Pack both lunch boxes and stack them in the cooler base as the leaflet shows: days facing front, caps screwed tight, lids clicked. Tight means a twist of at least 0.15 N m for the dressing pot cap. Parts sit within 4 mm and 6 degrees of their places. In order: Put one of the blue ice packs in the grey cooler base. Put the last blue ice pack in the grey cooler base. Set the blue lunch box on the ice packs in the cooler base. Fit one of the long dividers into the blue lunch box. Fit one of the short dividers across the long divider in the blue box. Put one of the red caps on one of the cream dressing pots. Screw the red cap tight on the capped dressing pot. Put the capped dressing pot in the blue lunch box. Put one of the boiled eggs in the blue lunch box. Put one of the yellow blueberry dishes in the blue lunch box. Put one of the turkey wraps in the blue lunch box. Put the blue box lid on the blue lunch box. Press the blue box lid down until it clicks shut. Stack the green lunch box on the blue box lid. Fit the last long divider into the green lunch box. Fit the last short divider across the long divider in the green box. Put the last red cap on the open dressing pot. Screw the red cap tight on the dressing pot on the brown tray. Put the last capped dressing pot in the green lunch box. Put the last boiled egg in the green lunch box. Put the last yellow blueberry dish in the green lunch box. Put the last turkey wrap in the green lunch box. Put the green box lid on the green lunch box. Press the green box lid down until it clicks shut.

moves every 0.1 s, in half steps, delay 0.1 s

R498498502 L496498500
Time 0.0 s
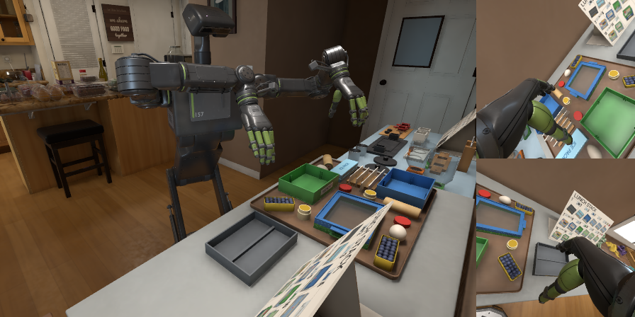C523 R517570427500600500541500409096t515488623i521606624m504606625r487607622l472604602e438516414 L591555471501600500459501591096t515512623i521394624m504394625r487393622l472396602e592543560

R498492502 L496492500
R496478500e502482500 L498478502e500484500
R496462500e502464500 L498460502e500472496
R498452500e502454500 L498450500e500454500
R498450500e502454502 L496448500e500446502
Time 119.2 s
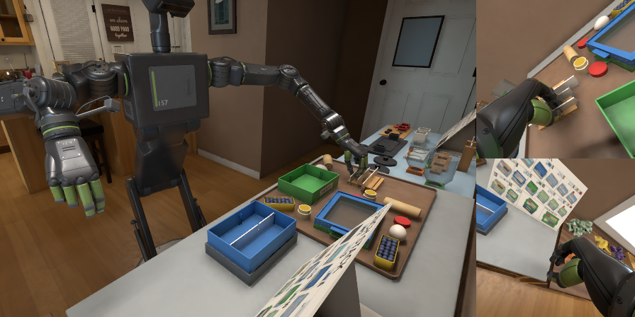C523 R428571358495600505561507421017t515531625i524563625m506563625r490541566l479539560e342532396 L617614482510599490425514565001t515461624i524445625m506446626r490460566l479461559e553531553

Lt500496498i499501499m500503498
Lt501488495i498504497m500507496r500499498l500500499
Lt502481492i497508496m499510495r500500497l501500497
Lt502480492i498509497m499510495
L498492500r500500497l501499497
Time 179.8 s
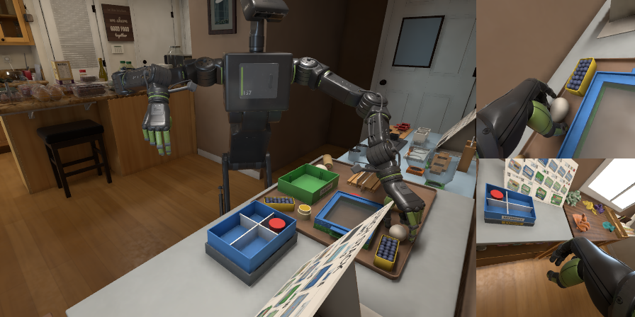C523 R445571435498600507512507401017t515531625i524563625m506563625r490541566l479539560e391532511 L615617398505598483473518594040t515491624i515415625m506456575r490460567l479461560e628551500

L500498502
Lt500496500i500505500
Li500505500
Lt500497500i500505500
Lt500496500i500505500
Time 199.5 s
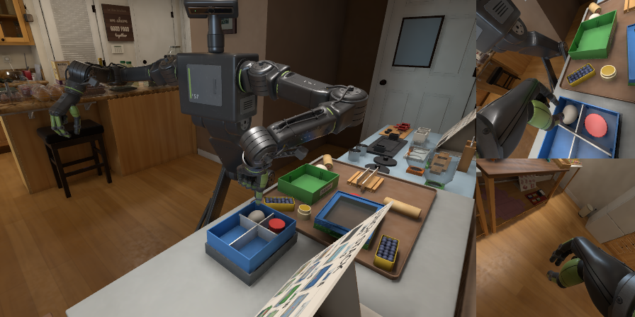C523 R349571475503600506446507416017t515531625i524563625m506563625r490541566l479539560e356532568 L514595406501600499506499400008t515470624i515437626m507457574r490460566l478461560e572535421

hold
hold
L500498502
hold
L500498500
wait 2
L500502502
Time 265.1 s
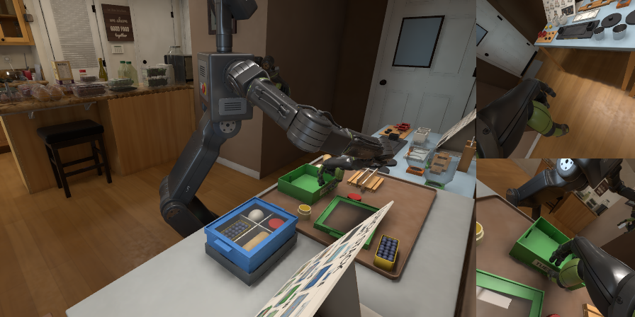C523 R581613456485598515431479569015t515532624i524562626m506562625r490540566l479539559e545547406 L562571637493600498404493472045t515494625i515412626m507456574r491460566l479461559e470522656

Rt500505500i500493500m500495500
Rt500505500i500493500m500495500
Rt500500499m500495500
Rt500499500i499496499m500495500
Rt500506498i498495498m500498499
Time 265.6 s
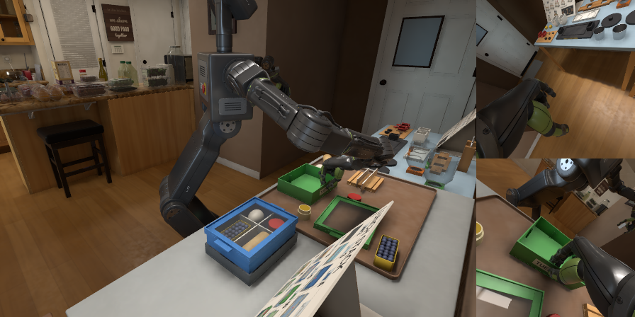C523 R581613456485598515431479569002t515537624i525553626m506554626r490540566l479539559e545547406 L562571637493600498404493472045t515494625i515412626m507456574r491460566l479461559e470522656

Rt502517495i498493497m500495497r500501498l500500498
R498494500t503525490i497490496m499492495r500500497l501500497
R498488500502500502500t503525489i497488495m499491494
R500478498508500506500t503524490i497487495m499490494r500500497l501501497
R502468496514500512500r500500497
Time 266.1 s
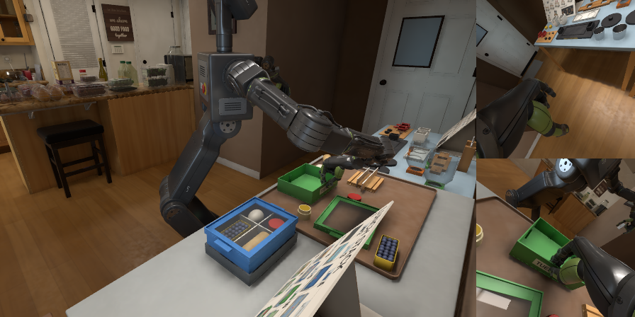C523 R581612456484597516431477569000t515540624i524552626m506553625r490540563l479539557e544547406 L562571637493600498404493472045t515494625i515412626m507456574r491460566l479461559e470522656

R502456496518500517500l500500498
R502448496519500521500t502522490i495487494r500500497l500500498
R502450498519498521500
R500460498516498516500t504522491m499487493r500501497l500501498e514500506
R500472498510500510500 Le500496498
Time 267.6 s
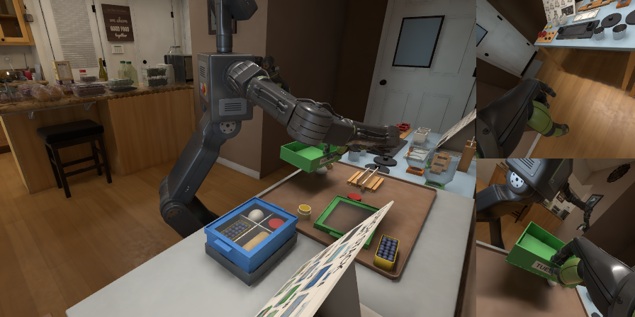C523 R583589471478588542460453578000t514540624i524552626m504554625r490542556l478541551e543542404 L562571637493600498404493472045t515494625i515412626m507456574r491460566l479461559e470521656

R511476600502560500500
R511486600502560500500
R510498586502552500500
R506504570502542498500
R503504548502528498500
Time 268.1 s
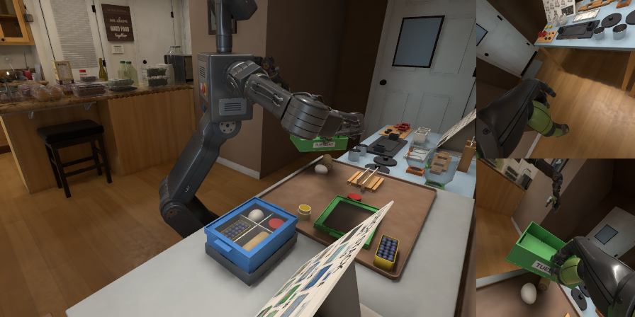C523 R587586497501588547503453588000t514540624i524552626m504554625r490542556l478541551e539537400 L562571637493600498404493472045t515494625i515412626m507456574r491460566l479461559e470521656

R501502528502518498500
R500500514
hold
R498496500
hold
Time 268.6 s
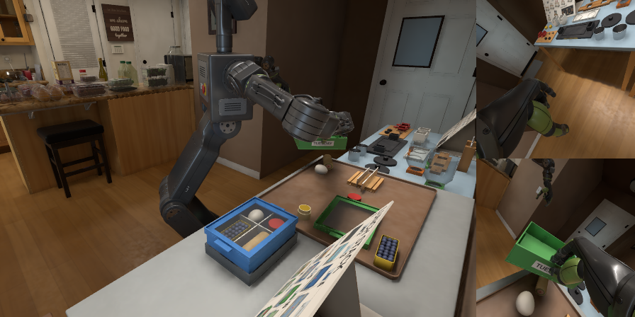C523 R588587503507588547513453587000t514540624i524552626m504554625r490542556l478541551e540539401 L562571637493600498404493472045t515494625i515412626m507456574r491460566l479461559e470521656

hold
B499499496
B497498488
B495496480
B493494472
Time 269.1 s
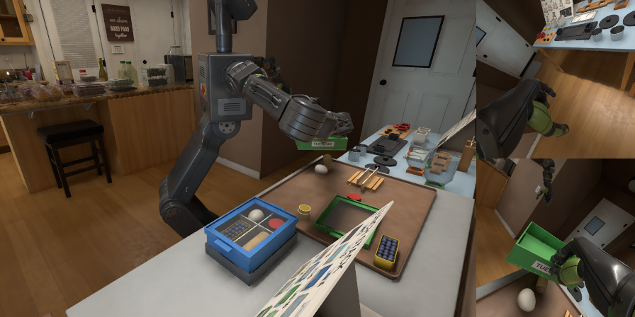C523 R587587500508588547515453587000t514540624i524552626m504554625r490542556l478541551e538539400 L565571634493600498404493474045t515494625i515412626m507456574r491460566l479461559e471521655

B491492464
B489491456
B487489449
B486488443
B484488438
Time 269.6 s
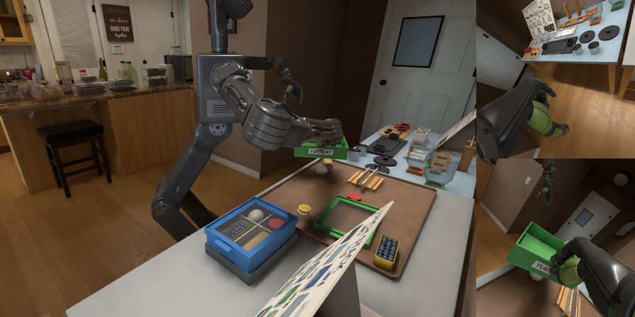C523 R578587476515588545529453583000t514540624i524552626m504554625r490542556l478541551e515539387 L577571613493600499401493490045t515494625i515412626m507456574r491460566l479461559e487521650

B482487433
B481486428
Rt506522491i496486494m501486492 B481485424
B480484422
B479484420
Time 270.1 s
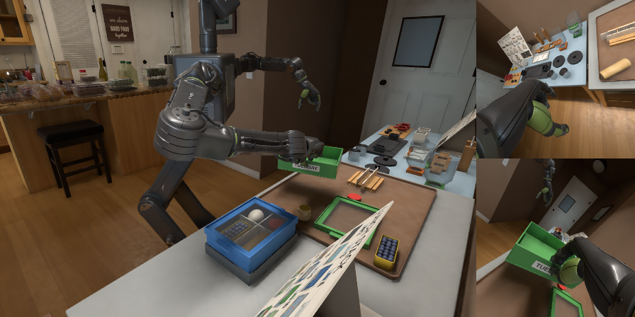C523 R554587442527588539550453572000t514540624i524552626m506554625r490542556l478541551e471539373 L590571574493600501402493517045t515494625i515412626m507456574r491460566l479461559e513521634

B479484419
R498496502 B479484418
B479484419
B479484421
B480485423
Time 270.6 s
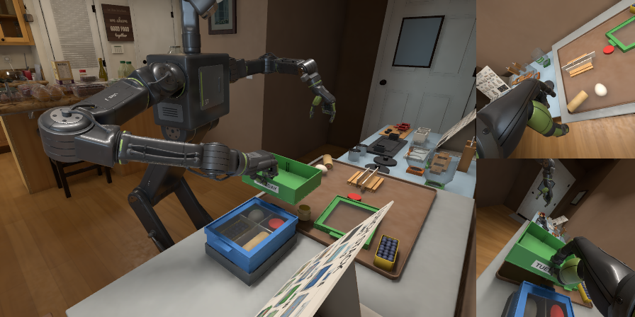C523 R517587412538588529570452554000t515540624i524552626m507554625r490542556l478541551e417539372 L591571526493600503412493547045t515494625i515412626m507456574r491460566l479461559e537521608

B481486426
B482486430
B484487435
B485488441
B486489447
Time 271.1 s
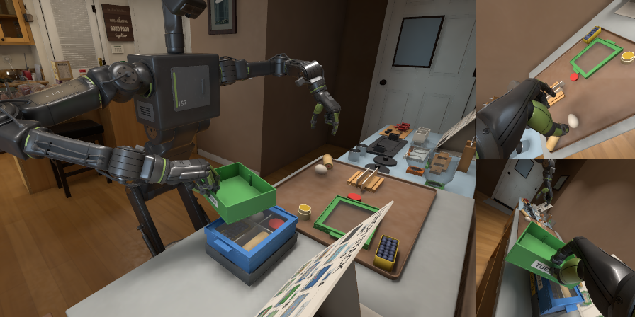C523 R478587397544588518582452533000t515540624i524552626m507554625r490542556l478541551e370539386 L581571487495600505428493569045t515494625i515412626m507456574r491460566l479461559e550521579

B488490453
B490492460
B492494468
B494495476
B496496484
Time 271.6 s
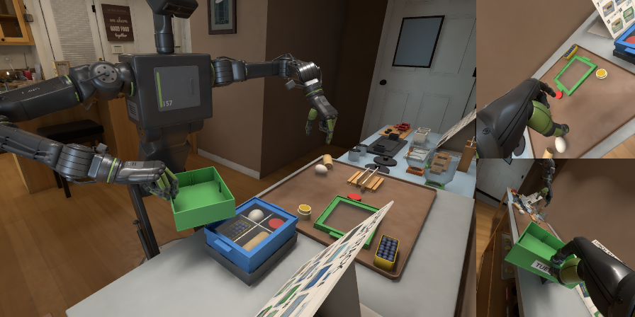C523 R455587393546588511586452520000t515540624i524552626m507554625r490542556l478541551e344539400 L570571466495600506439493579045t515494625i515412626m507456574r491460566l479461559e554521560

B498498493
hold
hold
R522486497500512500500
R540478491500524500500
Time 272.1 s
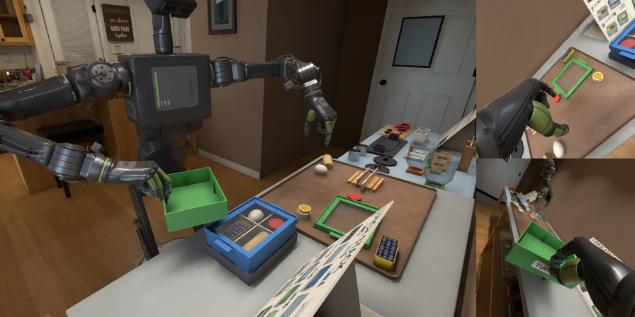C523 R452587393546588509587453517000t515540624i524552626m507554625r490542556l478541551e340539403 L569571464495600506441493580045t515494625i515412626m507456574r491460566l479461559e554521557

R542476493500524498500
R536480495500522498500
R532484499500520498500
R532484499500520498500t506522491i496487495
R534484499500518500500
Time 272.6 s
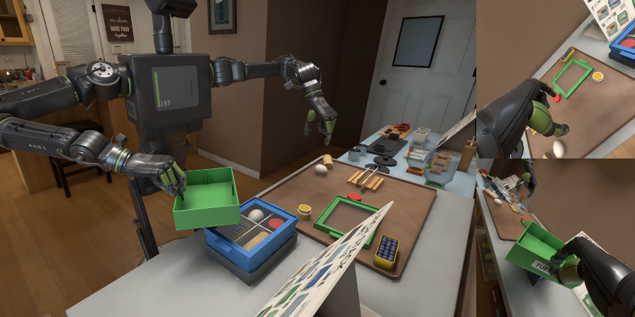C523 R463582391547588499588453499000t515540624i524552626m507554625r490542556l478541551e345540399 L569571464495600506441493580045t515494625i515412626m507456574r491460566l479461559e554521557

R540484501500522500500
R550488505500530498500e546582497
R556488506498536498500e564602502
R560492508498540498500
R571498522498548498500e620614511
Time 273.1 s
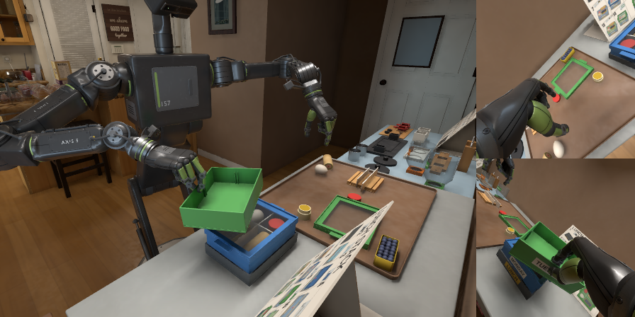C523 R477579391545588487585453476000t516539624i522553626m507552625r490542556l478541551e356556397 L569571464495600506441493580045t515494625i515412626m507456574r491460566l479461559e554521557

R583506538500554498500e653616526
R575510544498548498500e651598540
R559514542498538500500e623570548
R537512531498526500500t503522491i498486494m498489493e585544538
R519506521498516500500e551522525
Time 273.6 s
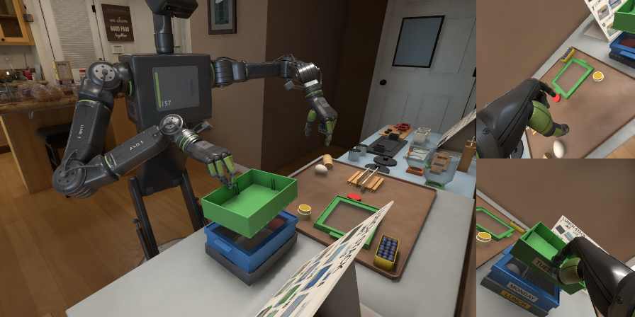C523 R496582400537588470568452444000t516539624i522553626m507552625r490542556l478541551e391582405 L569571464495600506441493580045t515494625i515412626m507456574r491460566l479461559e554521557

R506504508498508500500
R500500502
hold
hold
hold
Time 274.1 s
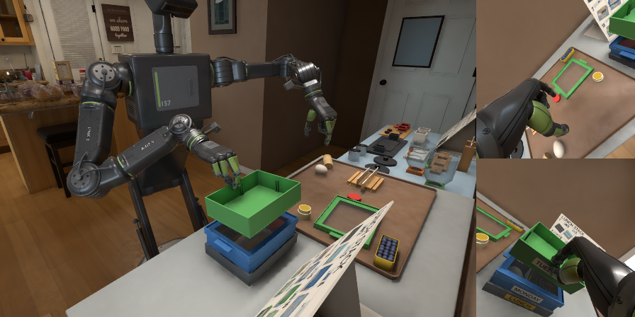C523 R497584401535588467565452441000t516539624i522553626m507552625r490542556l478541551e398585408 L569571464495600506441493580045t515494625i515412626m507456574r491460566l479461559e554521557

hold
R496496500
R494496500t502522491
hold
hold
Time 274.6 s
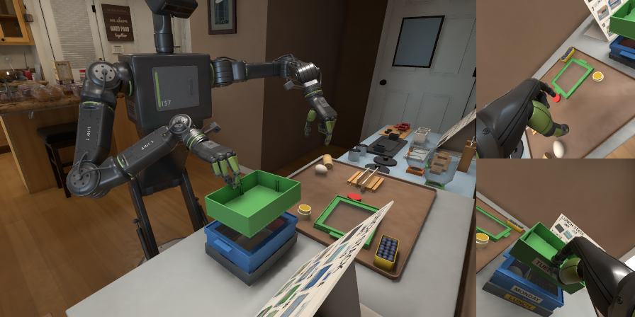C523 R497583401535588467565452441000t516539624i522553626m507552625r490542556l478541551e398585408 L569571464495600506441493580045t515494625i515412626m507456574r491460566l479461559e554521557

hold
R496512500492500500500
R494526500486500500500
R492536502484502500500
R494538502486502500500
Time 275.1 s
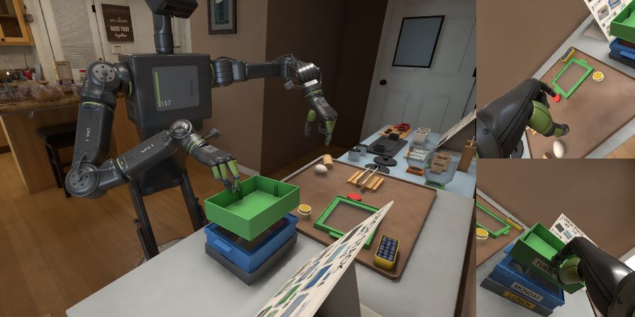C523 R497588401535585462565448444000t516539624i522552626m507552625r490542556l478541551e396586409 L569571464495600506441493580045t515494625i515412626m507456574r491460566l479461559e554521557

R496530500492500500500
R496514500t501522491i499487495
R500504506
R504500510
R502502506502500496500i496490496m498488492
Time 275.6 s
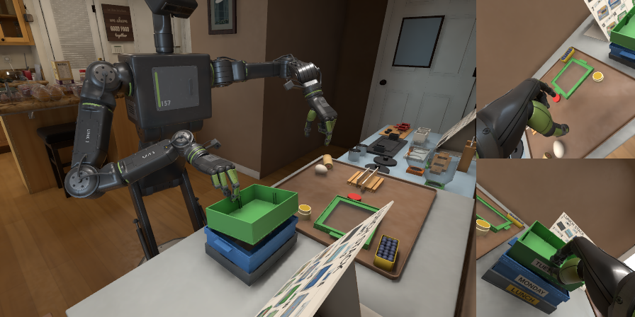C523 R497593401535584457565446446000t516539624i526552626m507553625r490542556l478541551e393588412 L569571464495600506441493580045t515494625i515412626m507456574r491460566l479461559e554521557

R496506500506498492500
R494510496506498494500e484496494
R496510496504498496500
hold
R496504500
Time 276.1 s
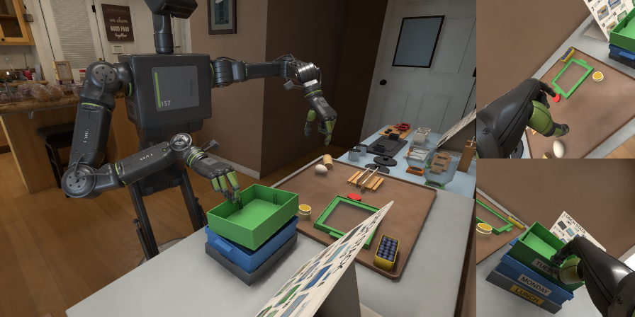C523 R497595401539584462563446445000t515540624i525553626m507553625r490542556l478541551e391588412 L569571464495600506441493580045t515494625i515412626m507456574r491460566l479461559e554521557

hold
hold
R496498502
R494492504
R490492506
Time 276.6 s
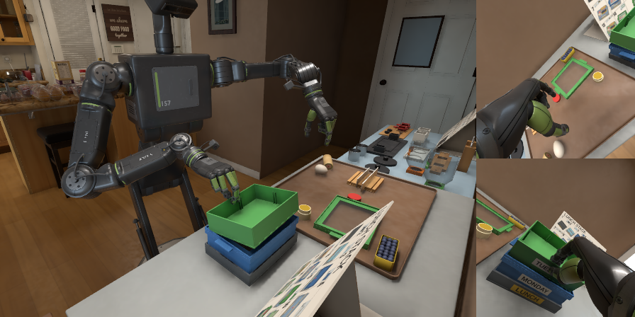C523 R497595402538584462563446445000t515540624i525553626m507553625r490542556l478541551e391588412 L569571464495600506441493580045t515494625i515412626m507456574r491460566l479461559e554521557

R488492508500500500500
R488494508500500504500
R490496506502500506500
R496496500506500508500t502521491i496488495m498487493
R502498494510500510500
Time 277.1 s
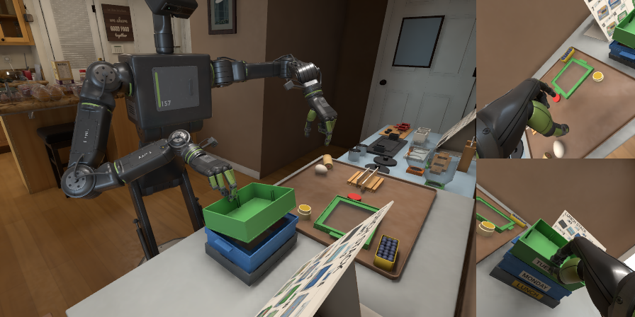C523 R495594403535586463565449444000t515540624i525553626m507553625r490542556l478541551e391588412 L569571464495600506441493580045t515494625i515412626m507456574r491460566l479461559e554521557

R504498492512502510500
R502500492510502510500i497487495m501490494
hold
R498498498
hold
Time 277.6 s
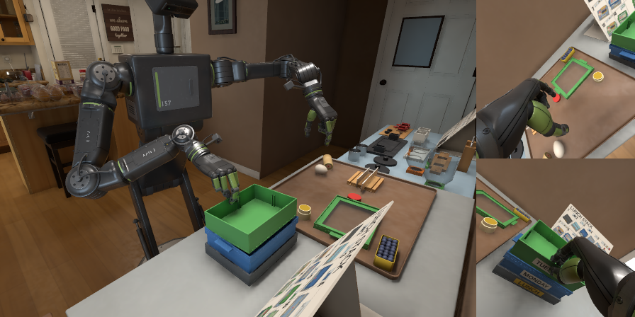C523 R496595402528591470568459440000t515540624i525553626m504553625r490542556l478541551e395587410 L569571464495600506441493580045t515494625i515412626m507456574r491460566l479461559e554521557

hold
R496498500500500500500t501510496i498494498m501494497
R496496500t499500500i499500500m500499500
Rt500498500i500502500m499502500
Rt500496500i500505500m499504500
Rt500491500i501510499m500508499r500499502l500499502
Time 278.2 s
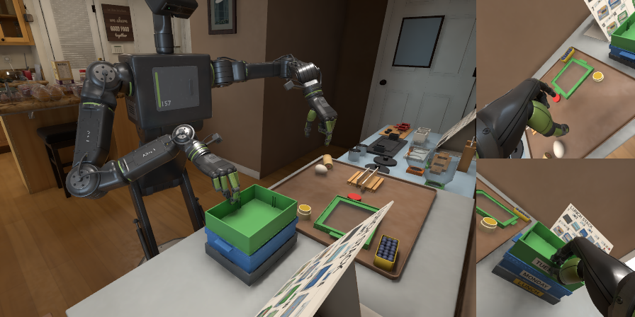C523 R496595401528591470568459440002t515539624i525556627m504556626r490542556l478541551e396587410 L569571464495600506441493580045t515494625i515412626m507456574r491460566l479461559e554521557

Rt500493500i500509498m501508499r500497503l500499504
Ri499505499m502505500r500499506l500499503
Ri498500499m501501500r500499504l501499505
Ri499498500r500500503
Rm500499500r500500502l501499504
